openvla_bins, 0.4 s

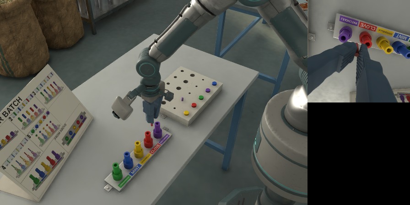R -11 60 1088, 2 75 66, -62 53 -58, 6. Base. Camera 929, -4 -73 -68

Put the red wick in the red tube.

118 142 119 128 128 128 12 128 128 128
